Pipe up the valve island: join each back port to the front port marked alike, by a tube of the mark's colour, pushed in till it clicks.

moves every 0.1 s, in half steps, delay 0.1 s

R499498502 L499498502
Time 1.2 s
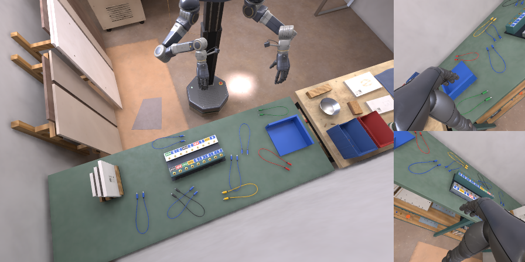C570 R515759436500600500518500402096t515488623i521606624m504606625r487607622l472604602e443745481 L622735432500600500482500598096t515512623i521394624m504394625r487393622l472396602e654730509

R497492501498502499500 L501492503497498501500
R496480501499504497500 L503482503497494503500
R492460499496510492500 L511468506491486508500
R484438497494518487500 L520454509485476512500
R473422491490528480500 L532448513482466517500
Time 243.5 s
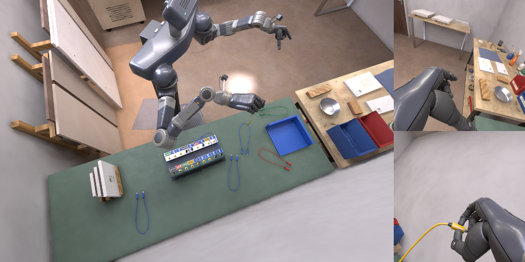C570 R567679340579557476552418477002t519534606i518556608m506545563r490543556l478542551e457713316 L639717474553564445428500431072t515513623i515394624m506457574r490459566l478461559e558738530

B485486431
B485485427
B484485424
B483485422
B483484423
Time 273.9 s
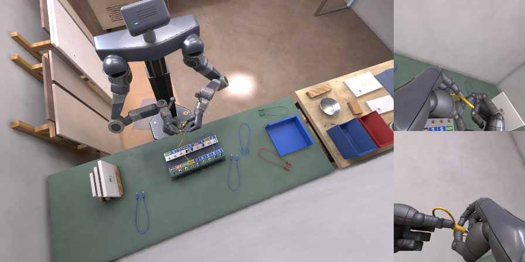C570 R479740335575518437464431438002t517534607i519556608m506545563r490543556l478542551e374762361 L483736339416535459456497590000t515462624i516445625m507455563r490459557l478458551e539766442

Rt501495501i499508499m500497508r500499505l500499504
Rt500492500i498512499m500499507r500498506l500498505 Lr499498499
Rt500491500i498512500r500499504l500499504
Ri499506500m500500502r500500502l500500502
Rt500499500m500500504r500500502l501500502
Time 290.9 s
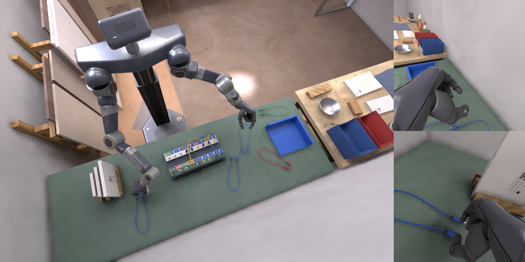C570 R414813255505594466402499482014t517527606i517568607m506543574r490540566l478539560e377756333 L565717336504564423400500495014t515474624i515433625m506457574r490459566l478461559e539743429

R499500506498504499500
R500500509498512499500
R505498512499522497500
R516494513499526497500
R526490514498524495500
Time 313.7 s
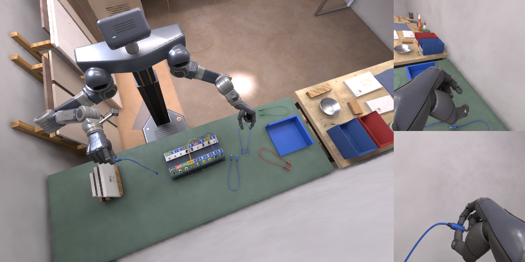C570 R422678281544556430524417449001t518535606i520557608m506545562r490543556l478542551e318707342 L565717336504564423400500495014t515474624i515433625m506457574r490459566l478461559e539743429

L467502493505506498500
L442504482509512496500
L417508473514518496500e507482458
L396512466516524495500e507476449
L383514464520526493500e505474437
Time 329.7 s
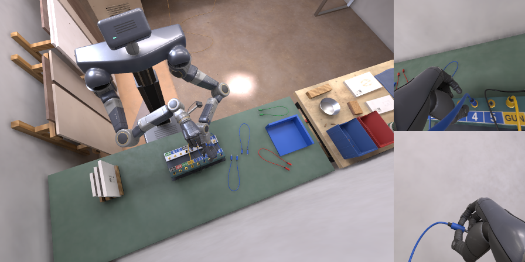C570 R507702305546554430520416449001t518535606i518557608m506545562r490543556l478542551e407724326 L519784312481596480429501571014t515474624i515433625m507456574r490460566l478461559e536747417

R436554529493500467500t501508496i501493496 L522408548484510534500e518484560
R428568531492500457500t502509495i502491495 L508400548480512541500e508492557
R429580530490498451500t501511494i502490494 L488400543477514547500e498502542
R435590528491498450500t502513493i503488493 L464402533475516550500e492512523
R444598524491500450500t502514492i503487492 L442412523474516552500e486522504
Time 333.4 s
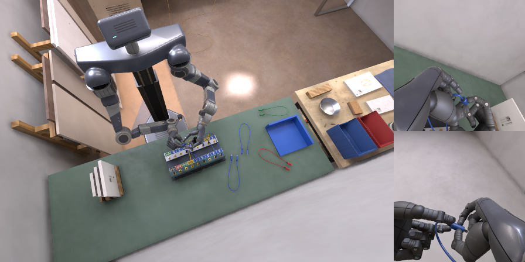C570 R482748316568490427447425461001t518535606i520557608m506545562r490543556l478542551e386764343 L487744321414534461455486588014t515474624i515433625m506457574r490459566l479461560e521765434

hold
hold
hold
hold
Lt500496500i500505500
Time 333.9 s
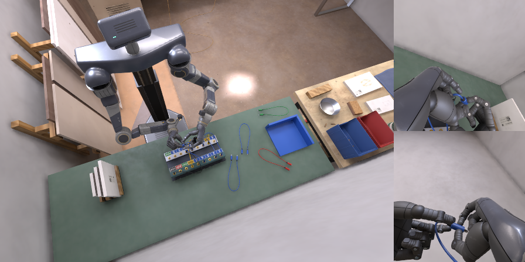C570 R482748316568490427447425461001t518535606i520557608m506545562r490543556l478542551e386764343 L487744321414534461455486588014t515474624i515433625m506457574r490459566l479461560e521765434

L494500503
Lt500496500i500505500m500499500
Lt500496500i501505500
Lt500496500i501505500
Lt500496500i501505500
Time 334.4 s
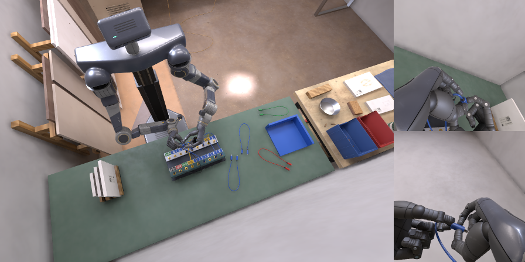C570 R482748316568490427447425461001t518535606i520557608m506545562r490543556l478542551e386764343 L487743321414534461455486588006t515469624i516440626m506456574r490459566l479461560e521765434

Lt500496500i500504500
Lt500496500
Lt500496500i500501500
Lt500497499i501506498m500500499
Lt501494498i502510497m500500497r500500497l500500497
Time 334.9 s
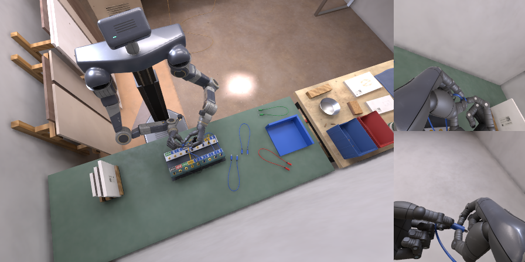C570 R482748316568490427447425461001t518535606i520557608m506545562r490543556l478542551e386764343 L487743321414534461455486588000t515464624i516443626m506456574r490459566l479461560e521765434

Lt500495498i501509497
Lm500500497r500500497
Lm500500497r500500497l500500498
Lm500500497r500500497l501499498
Lt501494499i501508498m500500497l501499498
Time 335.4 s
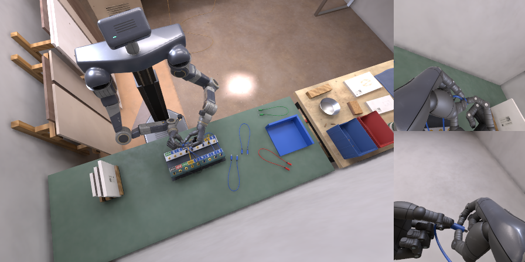C570 R482748316568490427447425461001t518535606i520557608m506545562r490543556l478542551e386764343 L487743321414534461455486588000t515464624i516445625m506456570r490460563l479461556e521765434

L491502504t501494498m500500497r500500497l500499498
Lt501493498m500500497l500500498
Rt502509496i500491495 Li502509497m500500497r500499498l500500498
Rt503511495i501490494 Ll500499498
Rt503512494i502488493
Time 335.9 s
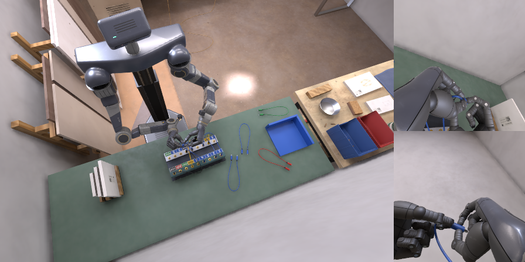C570 R482748316568490427447425461001t518535606i519556608m506545562r490543556l478542551e386764343 L487743321414534461455486588000t515463624i516445626m506456565r490459559l479460553e521765434

Rt503514493i503487493 Lr500499499
Rt502515492i502486492
Rt502517491i503485491
hold
Rt501509496i501492496
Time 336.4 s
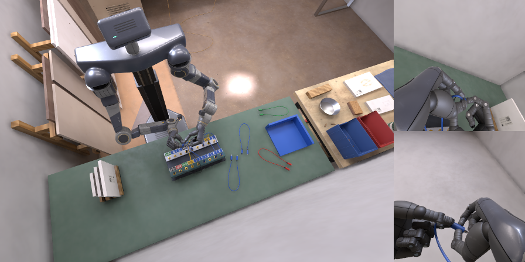C570 R482748316568490427447425461001t518535606i519556608m506545562r490543556l478542551e386764343 L487743321414534461455486588000t515464624i517445626m506456565r490458558l478459552e521765434

Rt500499500i499499500
Rt500498500i499501500
Rt501497500i500502500
Rt501496500i500503499
Rt500492501i499509499m500499503r500499502l500499501
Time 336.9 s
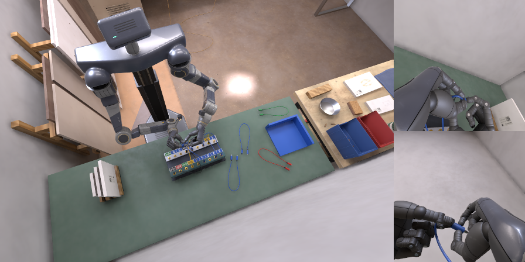C570 R482748316568490427447425461004t518533606i518558608m506545562r490543556l478542551e386764343 L487743321414534461455486588000t515464624i517445626m506456565r490458558l478459552e521765434

Rt499492500i499511499m500499506r500497503l501497503
Rt499497500i499507500r500498506l500499504
Rt499500500m500500506r500499504l500499503
Rm500500506r500500503l500500506
Rr500500502
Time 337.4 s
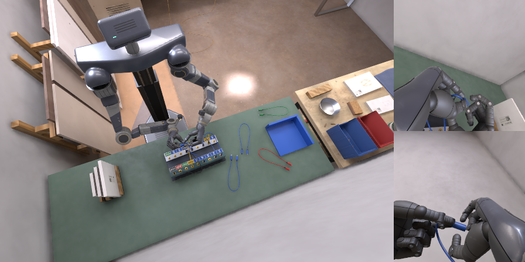C570 R482748316568490427447425461015t518526606i517568607m506544568r490540561l478540554e386764343 L486743321414534462455486588000t515464624i517446626m506456565r490458558l478459552e521765434

Rm500500503r500500502
R490504506m500500502r500500502
R480506512r500500502
R470510518r500500502e502496496
R463514521r500500502
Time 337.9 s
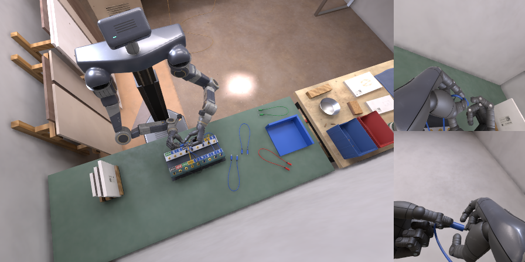C570 R480748317568490427447425461015t517526606i517568607m506544574r490540564l478540559e383765343 L486744321414534461455486588000t515464624i517446626m506456565r490458558l478459552e521765434

R463512521
R470510518
R480506512
R490504506 L495502504
hold
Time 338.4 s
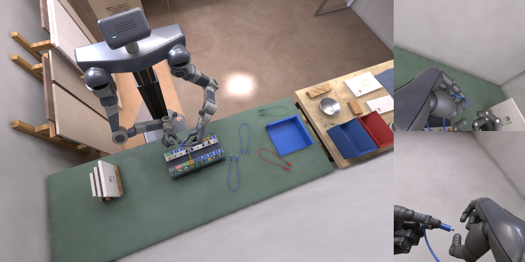C570 R474751321568491427447425461015t517526606i517568607m506544574r490540566l478540559e379766344 L486743321414534461455486588000t515464624i517446626m506456565r490458558l478459552e521765434

hold
hold
R491488500 L502498508501500498500
R486470497502500501500 L515496515502498496500
R474446493507502499500 L538498526506496489500e529472505
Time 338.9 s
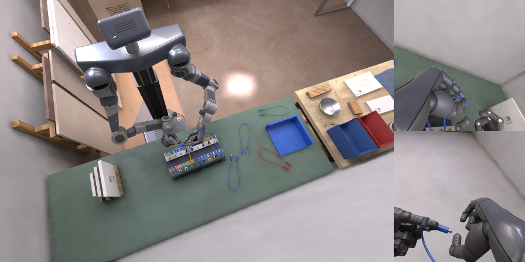C570 R473749321568491427447425461015t517526606i517568607m506544574r490540566l478540559e379766344 L488743322415535461454486588000t515464624i517446626m506456565r490458558l478459552e522765434

R460428485513504498500 L557504538511496481500e538462514
R441418475520506497500 L573514546514494474500e537460520
R422416467527508496500 L580526550516492470500e530462523
R407426458530510496500e467486489 L582540549518492467500e523466524
R397440451531510494500e465488493 L577552547519492465500e518470521
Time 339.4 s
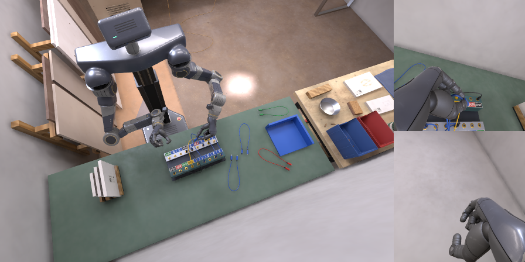C570 R459728313563504423443435450015t517526606i517568607m506544574r490540566l478540559e369764341 L508748332427557462446487583000t515464624i517446626m506456565r490458558l478459552e527758443

R392452448531510494500e463490496 L572562544519490465500
R388460446530510496500e466490500 L567570541519490465500
R386466445530512496500e469488499 L558578536521490466500
R387472443532512495500e475484491 L551586532521490466500
R386478442532510495500e477480488 L540594526519492465500
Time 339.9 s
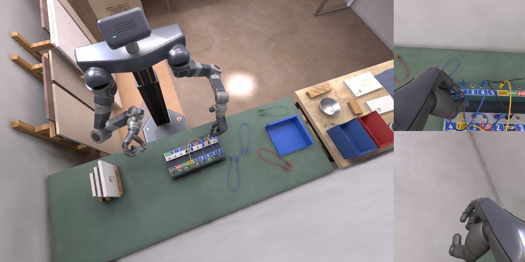C570 R429716297556525421435454439015t517526606i517568607m506544574r490540566l478540559e353763344 L529767343454583469435492576000t515464624i517446626m506456565r490458558l478459552e525754454

R386484442532510495500e476474482 L529600522518492467500
R385488440532512495500e476466478 L518594517515492472500
R383490439532512495500e475460475 L509582512511494479500
R381492438533510493500e474456472 L502560508508496486500
R380496439533510493500e478454470 L499538506505498491500
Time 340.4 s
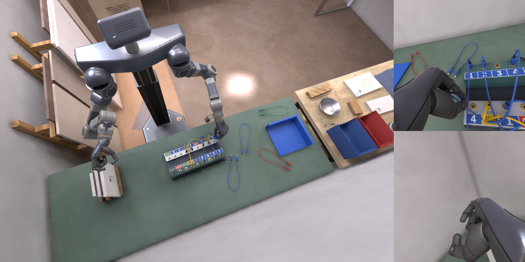C570 R399712280550546427427476436015t517526606i517568607m506544574r490540566l478540559e341758346 L537792347478595479429499571000t515464624i517446626m506456565r490458558l478459552e519760457

R382500440532510495500e481454472 L499518506
R387504440530510496500e483454473 L497506505
R397510446523508495500e487462477
R412516457518506496500e494474481
R437516473510504499500e502482483
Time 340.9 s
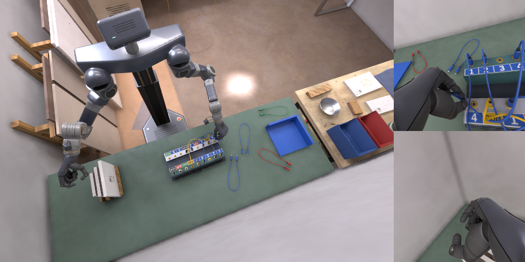C570 R369714264547562437422497438015t517526606i517568607m506544574r490540566l478540559e331750346 L537795348480596481429500570000t515464624i517446626m506456565r490458558l478459552e517761457

R463514484
R481510494
hold
hold
R496502503501500498500
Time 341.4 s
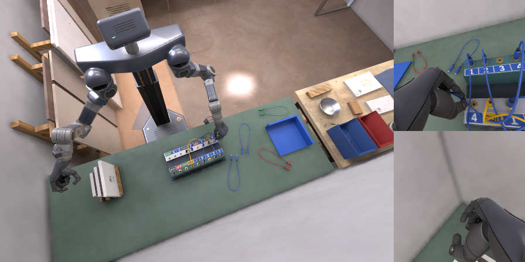C570 R363716261546564439421499439015t517526606i517568607m506544574r490540566l478540559e329750348 L537795348480596481429500570000t515464624i517446626m506456565r490458558l478459552e517761457

hold
hold
hold
hold
R495504502 L497504505
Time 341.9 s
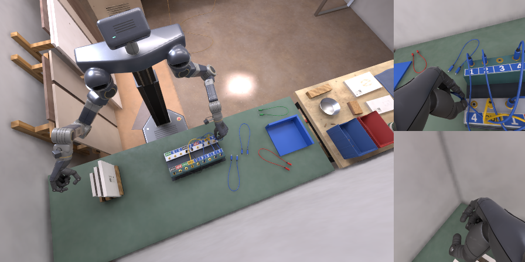C570 R363716261547564439421499439015t517526606i517568607m506544574r490540566l478540559e329749347 L537795347480596481429500570000t515464624i517446626m506456565r490458558l478459552e517761457

hold
L497502505
hold
hold
hold
L492504502
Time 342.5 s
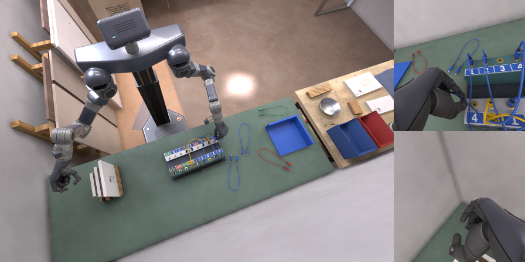C570 R363716261547564439421499439015t517526606i517568607m506544574r490540566l478540559e329750348 L537795348480596481429500570000t515464624i517446626m506456565r490458558l478459552e517761457

L486508497
L481510494
L481512494
L484510496
L488508500
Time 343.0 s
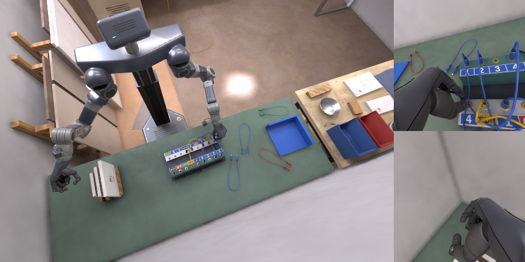C570 R363716261547564439421499439015t517526606i517568607m506544574r490540566l478540559e329750348 L534797345480596481429499570000t515464624i517446626m506456565r490458558l478459552e516763455

L494506503
hold
hold
L496496507
L499490506
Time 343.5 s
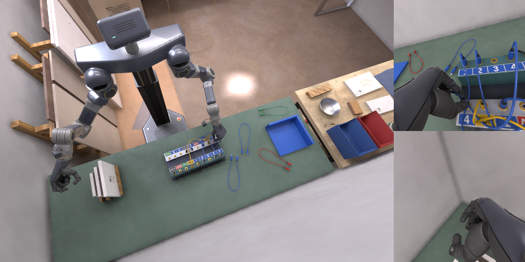C570 R363716261547564439421499439015t517526606i517568607m506544574r490540566l478540559e329750348 L534797345480596481429499570000t515464624i517446626m506456565r490458558l478459552e516763455

L495490504
L489492503
L491496504
hold
hold
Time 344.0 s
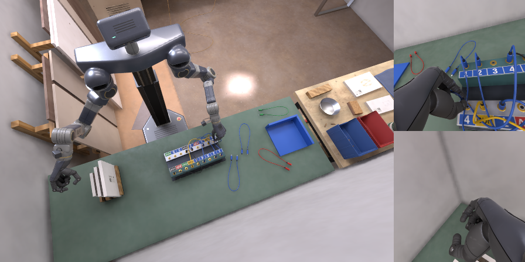C570 R363716261547564439421499439015t517526606i517568607m506544574r490540566l478540559e329750348 L533795345480596481429500570000t515464624i517446626m506456565r490458558l478459552e517763454

L494508503
L492512502
L491516504
L494518506
L502514508
L510506510
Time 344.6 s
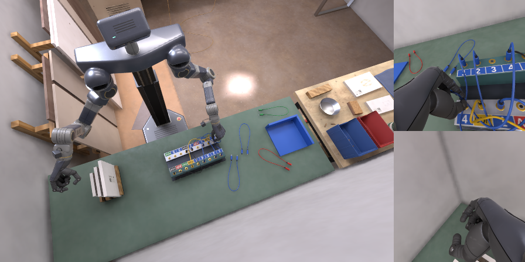C570 R363716261547564439421499439015t517526606i517568607m506544574r490540566l478540559e329750348 L533797344480596481429499570000t515464624i517446626m506456565r490458558l478459552e516764454

L517502514
L519502515
L514498512
L502492508
L492488502e530486473
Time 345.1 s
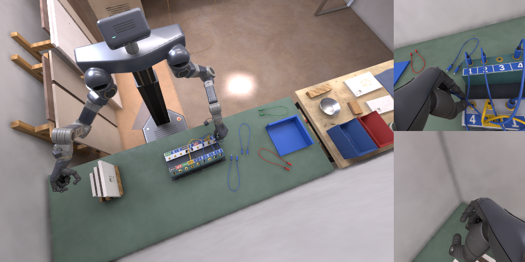C570 R363716261547564439421499439015t517526606i517568607m506544574r490540566l478540559e329750348 L537798346480596481429499570000t515464624i517446626m506456565r490458558l478459552e516762456

L482488499e531488469
L476494498
L472502496
L480508498
L492512502
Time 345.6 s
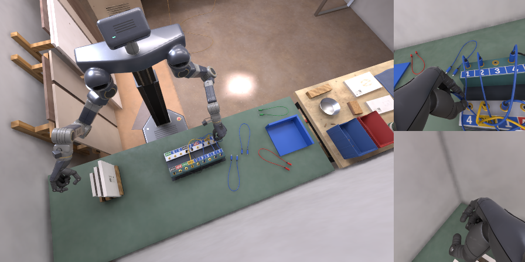C570 R363716261547564439421499439015t517526606i517568607m506544574r490540566l478540559e329750348 L533795345480596481429500570000t515464624i517446626m506456565r490458558l478459552e517763454

L497510505
hold
hold
hold
L496508507
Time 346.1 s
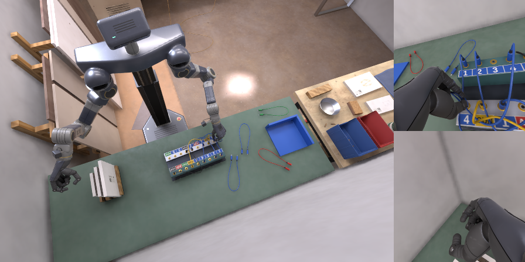C570 R363716261547564439421499439015t517526606i517568607m506544574r490540566l478540559e329750348 L533796345480596481429500570000t515464624i517446626m506456565r490458558l478459552e517763454

L498510508
L499510506
L497508505
L495510504
L494514506501500498500
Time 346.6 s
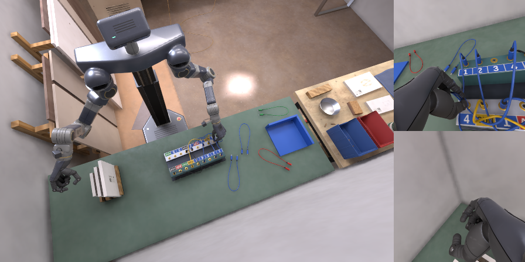C570 R363716261547564439421499439015t517526606i517568607m506544574r490540566l478540559e329750348 L534798345480596480429500570000t515464624i517446626m506456565r490458558l478459552e516763455

L494518506503500495500
L496520507505500491500
L495524509504500493500
L495528509t501492498i501509497
Lt501490497i501510496m500499499r499499499
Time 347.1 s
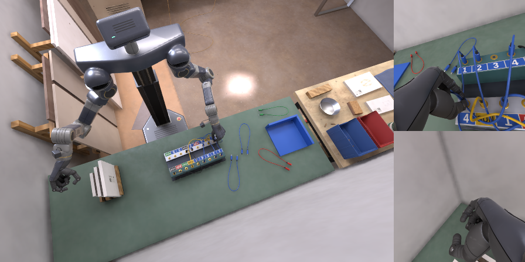C570 R362716261547564439421499439015t517526606i517568607m506544574r490540566l478540559e329749348 L534800345485597481429502570000t516464624i517446626m506456565r490458558l478459552e514764455

L498524508504500500500t500493498i500508497r499499500
Lm500500501r500500501l500501501
Lm500501502l501501502
Lt500492498i501507498m500501503r500501502
L500524509
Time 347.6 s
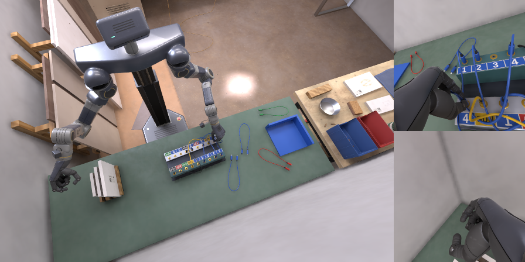C570 R363716261547564439421499439015t517526606i517568607m506544574r490540566l478540559e329750347 L534801345485597481429503570000t516464624i516446625m506456565r490458558l479459553e514765455

L503528511l500500501
L503534511e520496477
L500540512e517498477
L500540513
hold
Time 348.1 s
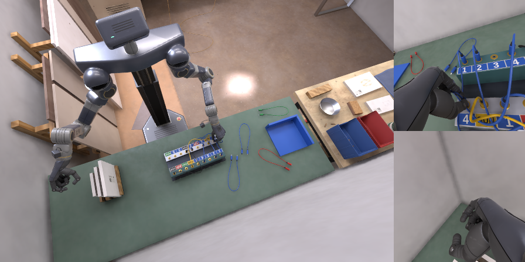C570 R362716261547564439421499439015t517526606i517568607m506544574r490540566l478540559e329749347 L534801345485597480429504570000t518463624i516445626m506456567r490458560l478460554e514764455

L498530512
L495514509
L494504503
L494496503
L493496505
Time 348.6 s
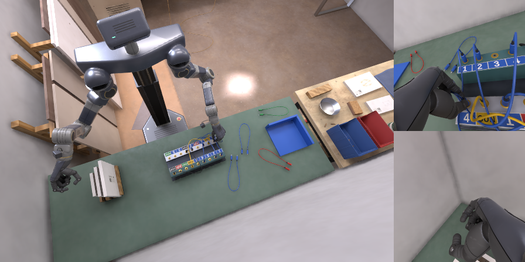C570 R363716261547564439421499439015t517526606i517568607m506544574r490540566l478540559e329750347 L534801345485597483429501570000t517464624i516445626m506456567r490458560l478460554e515764455

Lt499491498i501509497
Lt499493498i501508497m500500499r500499499l500500499
Lt500494499i501507498
R496502503 Lt500495498i501506498r500500499
R504500505502498501500 Lt500499499i501502499m500500502r500501501l501500501
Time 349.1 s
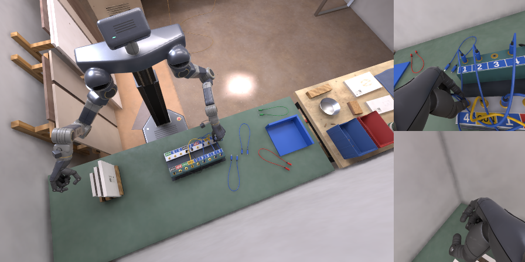C570 R363716261547564439421499439015t517526606i517568607m506544574r490540566l478540559e329749347 L534801345485597483429501570000t516464625i516445626m506456566r490458559l478460553e515764454

R519496508501494503500 Lt500505500i500494500m500499504r500500503
R542492511498484508500 Lt500510500i499489499m500500505r500501506l501501506
R563492514498474512500e522474460 Li498488499m500499504r500501505
R580496516497464519500e522472460 Li499492500m500500502r500502503
R586500517496456523500e524474461 Lm500500502r500500502
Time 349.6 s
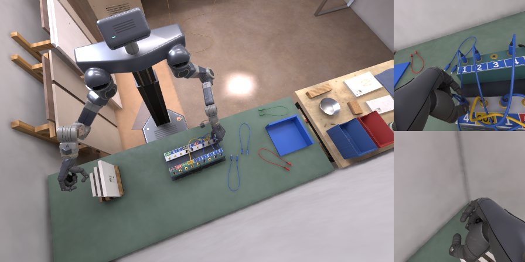C570 R378714264550568447434490425015t517526606i517568607m506544574r490540566l478540559e330747344 L534800345485597483429501570013t515473624i515433625m506455572r490460565l479461559e515764454

R588506518498452524500e526476460 L500498509r500500501
R586510517498450524500e529476459 L502490513r500500501
R584514516496450525500e531476460 L506474515m500501501
R584516516496450525500e535474457 L507456517
R584520516497450526500e538472455 L508434515498498499500m500501501
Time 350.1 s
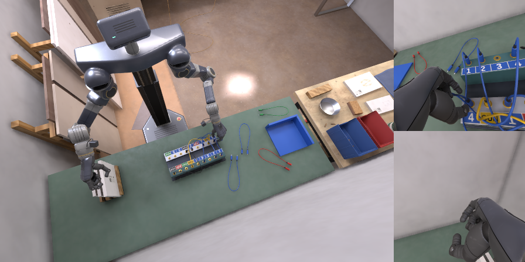C570 R403717269551580469480477405015t517526606i517568607m506544574r490540566l478540559e333743339 L536794347485597483429501570014t515474624i515432626m506456574r490460566l479461559e517761456

R584524516496450525500e544470453 L505418512496494500500
R584526516496450523500e548470453 L502404508491488504500
R584530516498450524500e554468452 L503394504485480508500
R583534515496450525500e561468451 L506388501479472509500
R580538516496452525500e564472453 L512386500475468509500
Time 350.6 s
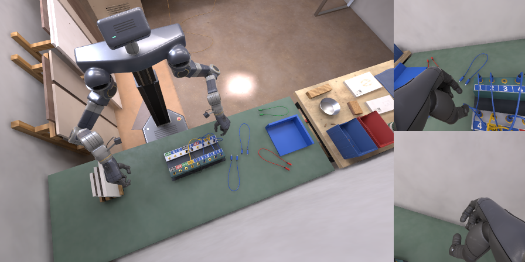C570 R426724273541590488527475407015t517526606i517568607m506544574r490540566l478540559e338738333 L538769348484595471420505560014t515474624i515432626m506457574r490460566l479461559e523757454

R577542517496452523500e570472456 L518386496471464512500
R576548516498450524500e575472459 L524388493471462512500
R571556516497450526500e580476462 L534390489471462512500
R567564516496452525500e584480466 L540394485470462513500
R559572514496452523500e583484473 L547400480470462513500
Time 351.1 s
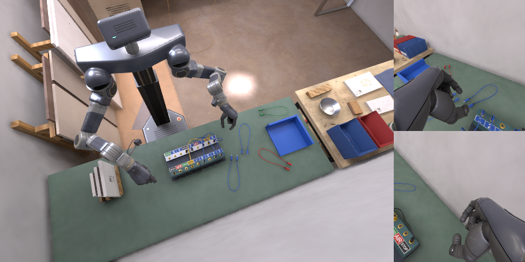C570 R449739278517599500575487435015t517526606i517568607m506544574r490540566l478540559e353733324 L547735344491580440403506523014t515474624i515432626m506457574r490460566l479461559e535747442

R548576512496454523500 L554406477471464512500
R533578511497462519500 L556426476475468509500
R522574510497470514500 L551448478481474506500e518474455
R510556507498482508500 L536470483487484502500e511482467
R503536506498492504500 L521486491493492501500
